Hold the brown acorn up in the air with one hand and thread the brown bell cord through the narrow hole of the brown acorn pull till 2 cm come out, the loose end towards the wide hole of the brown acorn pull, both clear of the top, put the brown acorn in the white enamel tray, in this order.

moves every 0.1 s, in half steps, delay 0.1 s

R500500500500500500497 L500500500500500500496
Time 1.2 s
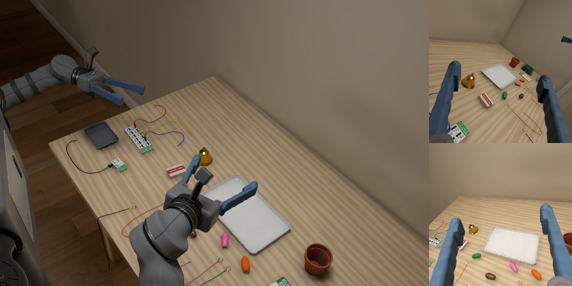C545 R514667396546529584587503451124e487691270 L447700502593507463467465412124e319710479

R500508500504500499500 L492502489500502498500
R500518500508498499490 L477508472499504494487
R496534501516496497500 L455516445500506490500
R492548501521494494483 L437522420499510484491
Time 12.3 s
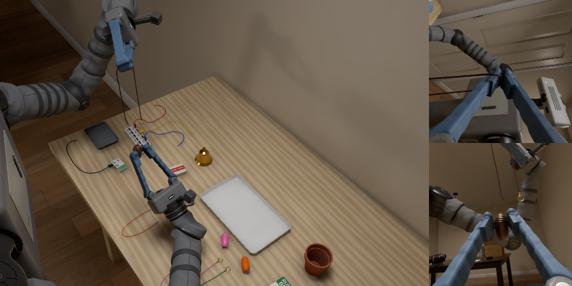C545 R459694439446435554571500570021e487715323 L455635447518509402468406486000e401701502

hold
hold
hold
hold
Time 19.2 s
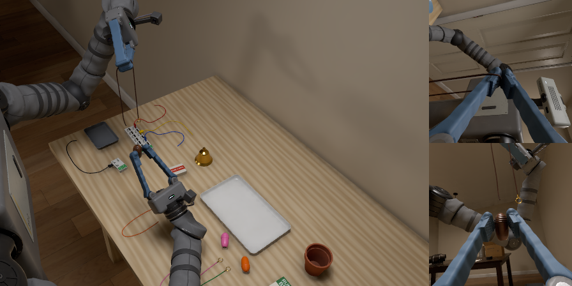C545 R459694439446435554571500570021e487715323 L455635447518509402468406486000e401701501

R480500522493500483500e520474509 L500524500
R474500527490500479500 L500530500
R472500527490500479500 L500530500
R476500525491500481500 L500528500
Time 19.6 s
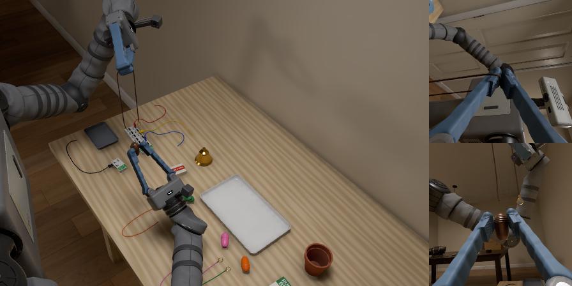C545 R456694442441442557571497571021e490711325 L455639447518509402468406486000e398704501

R481500520493500485500 L500522500
R486500515494500489500 L500516500
R492500510 L500510500
R495500505497500496500
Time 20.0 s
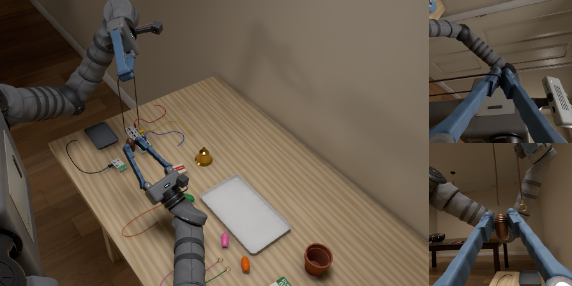C545 R453694445437450559570494571021e492708326 L455642447518509402468406486000e396706500

hold
hold
hold
hold
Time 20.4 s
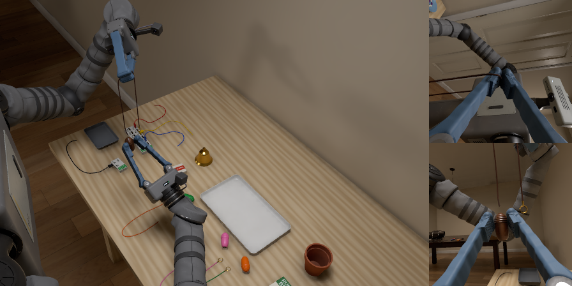C545 R453694446436451559570494571021e492708326 L455643447518509402468406486000e396706500

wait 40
R500500500503500504500 L500504500
R498500498503500508500 L500506500
L500510500
L500512500
L500514500
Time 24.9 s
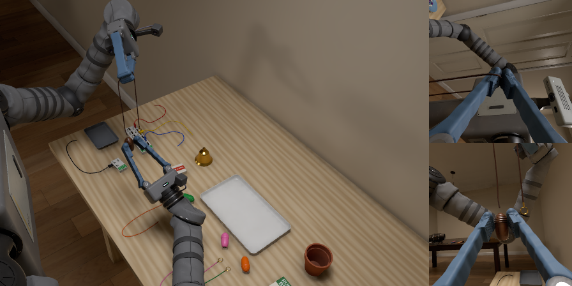C545 R452694446437448558570495571021e491710326 L455644447518509402468406486000e395706500

L500514500
L500514500
R498500500 L500512500
L500512500
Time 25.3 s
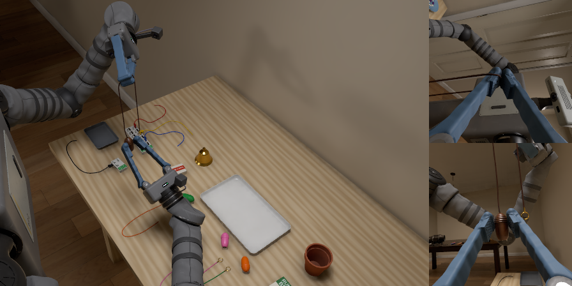C545 R452694446438448558571495571021e491710326 L455646447518509402468406486000e394708500

R496500501 L500512500
hold
hold
L500502500
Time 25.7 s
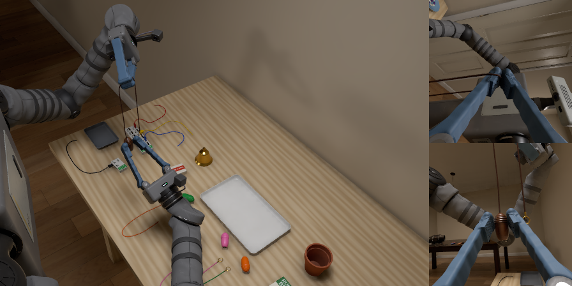C545 R452694446438448558571495571021e491710326 L455648447518509402468406486000e393708499

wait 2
L500504500
R498500502 L500508500
R498500502500500498500 L500510500
L500510500
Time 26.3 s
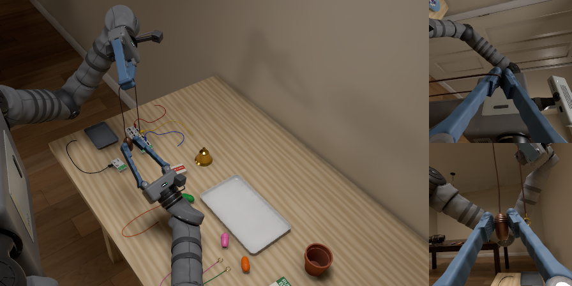C545 R452694446438448558571495571021e491710326 L455649447518509402468406486000e393708499

R498500500 L500510500e499508494
R498500500 L500510500
R498500500498500500500 L500510500
L500510500
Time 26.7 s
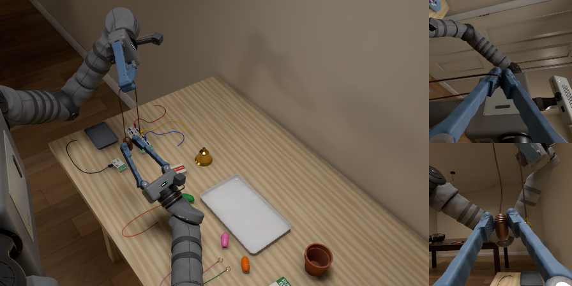C545 R451694446437449558571494571021e491710326 L455650447518509402468406486000e392710498

R498500500498500502500 L500510500
L500512500
R498500502499500504500 L500512500
R498500502499500504500 L500512500
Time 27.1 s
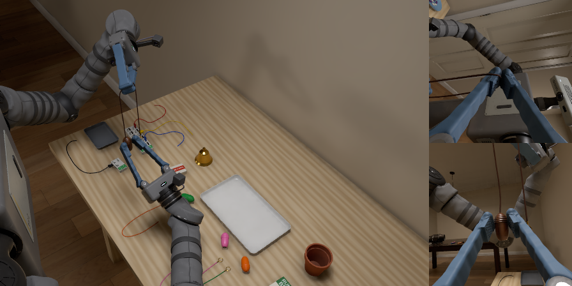C545 R451694446438449559571495571021e491710326 L455652447518509402468406486000e391710498

R500500502501500506500 L500510500
R500500500 L500510500
R500500500501500504500 L500510500
R500500500501500504500 L500512500
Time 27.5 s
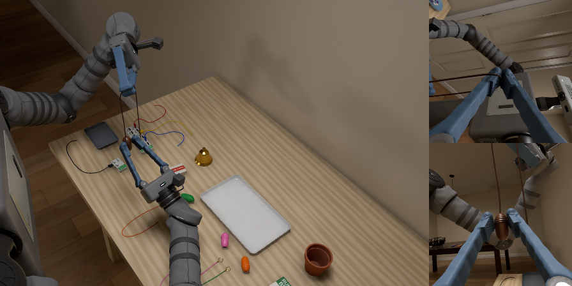C545 R451694446439447559571497571021e490711326 L455654447518509402468406486000e390711498

R500500500501500504500 L500512500
L500510500
R500500502501500504500 L500510500
L500510500
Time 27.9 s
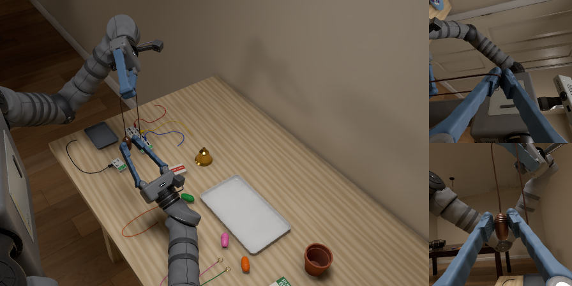C545 R451694446440445559571498571021e489712327 L455656447518509402468406486000e389712497

R500500502503500504500 L500512500
R500500500503502504500 L500512500
R500500500503502506500 L500510500
R500500500501500506500 L500510500
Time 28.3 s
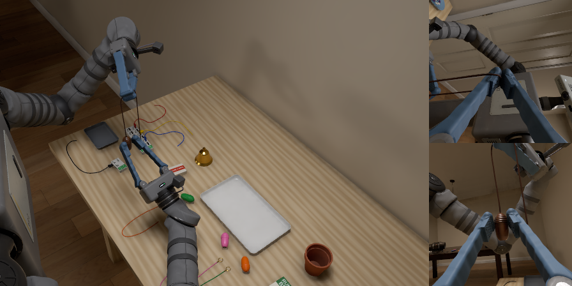C545 R451694446441444558571499571021e488713327 L455658447518509402468406486000e387713497

R500500500501500506500 L500510500
R500500500501500506500 L500510500
R498500500503500508500 L500512500
L500512500
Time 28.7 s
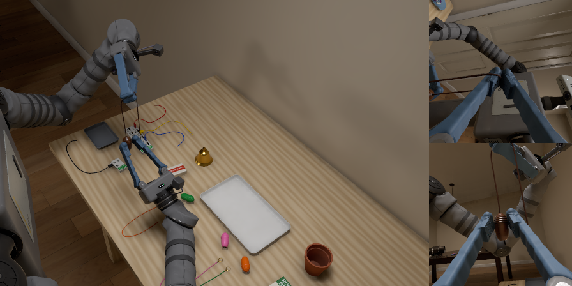C545 R451694446443442558571501570021e487714327 L455659447518509402468406486000e387713497

R498500500505500505500e494506509 L500516500
R500500500505500505500 L500520500
R500500500505500505500 L500522500
L500522500
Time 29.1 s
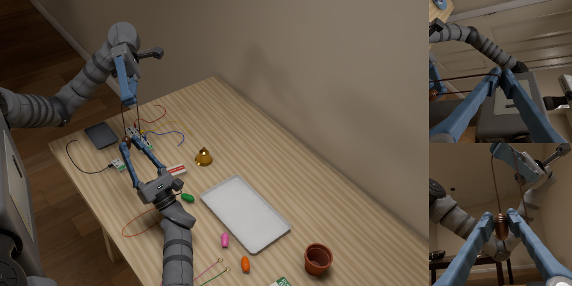C545 R451694447445438556571501570021e485716329 L455662447518509402468406486000e385714496

R500500500503500504500 L500522500
L500524500
L500524500e490510492
L500524500
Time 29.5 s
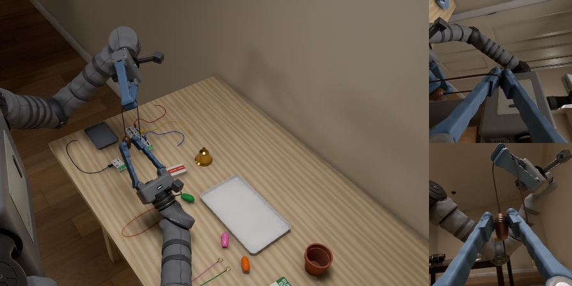C545 R451694447446436555571502571021e485716329 L455665447518509402468406486000e383715496

L500522500
L500522500
L500520500
L500516500
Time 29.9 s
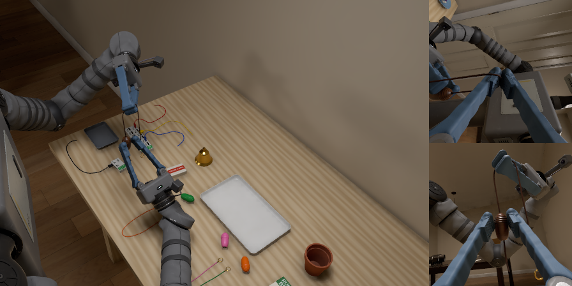C545 R451694447447436555571502571021e484716329 L455669447518508402468406486000e381717494

hold
hold
hold
hold
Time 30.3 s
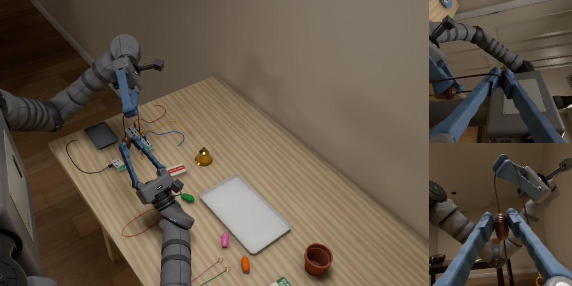C545 R451694446447436555571502571021e484716329 L455671447518509402468406486000e380717494

R512500498498500498500 L510502500502500500500
R526500495495500495500 L522502498504498499500
R549502491492502489500 L540504497508498499500
R569504487487502486500 L556506496510496498500
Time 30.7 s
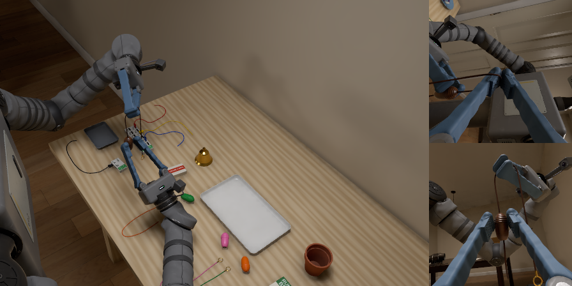C545 R454694446445439557571502570021e486714328 L458671447519510402468407484000e382716495

R591506484483502483500 L573508497513494496500
R604508479480502479500e557430467 L587514496517494495500e562474507
R614512477478502478500e557422469 L593518497519494494500
R618514477475502476500e554420474 L597522497519494494500
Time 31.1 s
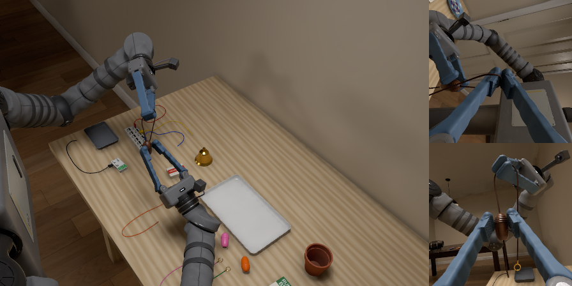C545 R470696443440451563572501569021e495705323 L471673446521518404466409475000e392712497

R620518476473502474500e547422479 L597528497521492494500
R620520478473504474500e542422484 L597534497521492494500
R618526477471504473500 L597540497523492494500
R616528477470504471500 L595546499523492494500
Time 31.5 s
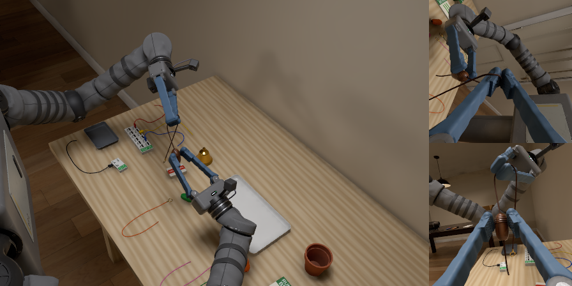C545 R489699439435470570573501568021e502692320 L486678445525528407464414464000e402707497

R616534477468504469500 L595552499526492495500
R616538477466504470500 L593560499528492495500
R612544480464504470500 L589568500528492495500
R608548480464504468500 L586576501530492495500
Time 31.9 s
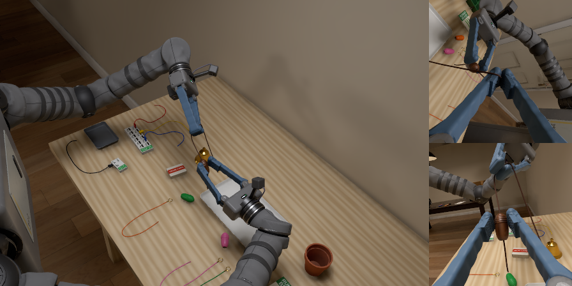C545 R508705435434494575575501567021e506682322 L502687445529540413463421451000e410702497

R600554482463504466500 L580584502530494497500
R592558481463504466500 L575590501530494497500e539492481
R584566483461504466500 L567596502528494499500e533500478
R575570486462504468500 L559602501528494499500
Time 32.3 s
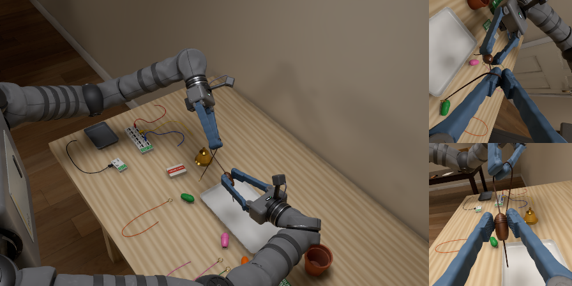C545 R523714432436521574576501565021e507674329 L514701445532553421463430438000e417700494

R565576488462504468500 L551610501528496499500
R557582490464504468500 L545616500528496499500
R547586491464504470500 L536620499529496501500
R537588493466504472500 L529620501527496501500
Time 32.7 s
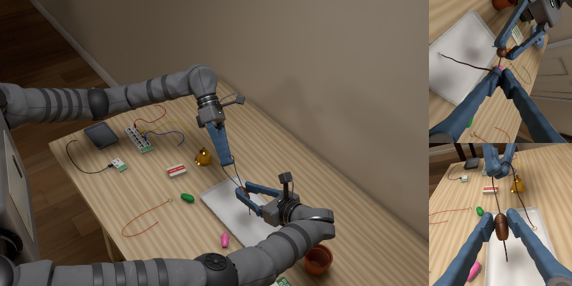C545 R533727431444546569577501563021e506672338 L522720445533564431465441428000e420701490

R528590495469504473500 L518616501523498502500e506526475
R520586496471504477500 L512612500520498500500
R514580499476504480500 L508602501516498501500
R508572501481502485500 L504588499514498501500
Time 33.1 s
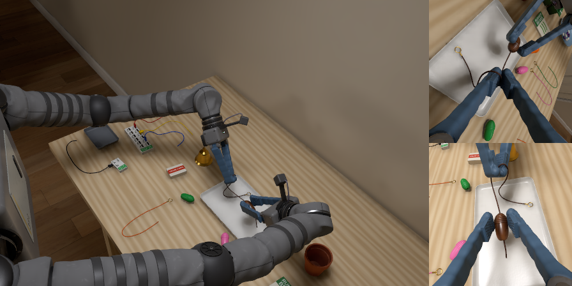C545 R536741430452563561579500562021e505673343 L525738445533572439466449421000e421705487

R506562499486502488500 L502572498511500502500
R502552500490502492500 L500558500508500501500
R502536500 L500540500
R500524502497500496500 L500528500
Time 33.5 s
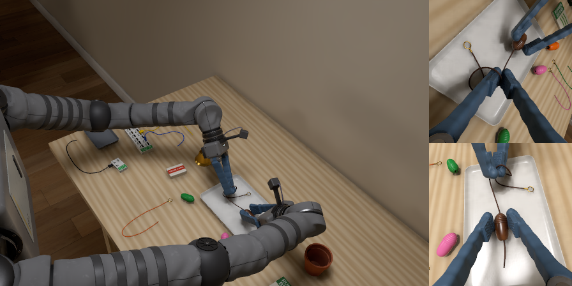C545 R537750430456570557579500561021e503676346 L525748445533575443466453419000e420708485

R500514502498500498500 L500516498
hold
hold
hold
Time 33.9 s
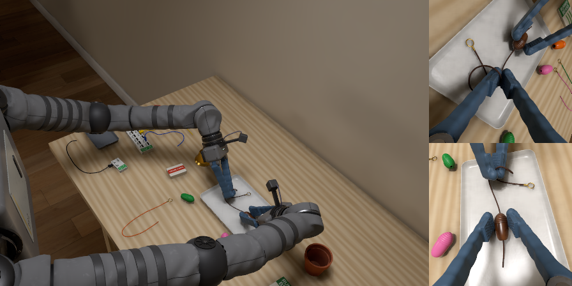C545 R537752430457570556579500561021e502677347 L525750445533575443466453418000e420708484

hold
R500500500500500500521 L500498500500500500524
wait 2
L500500502
hold
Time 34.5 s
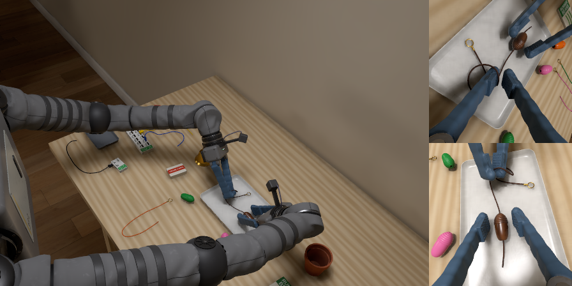C545 R537752430457570556579500561042e502677347 L525750445533575443466453418024e420708484

hold
L500500500
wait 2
R503490495 L496496509
R505478493 L489490518
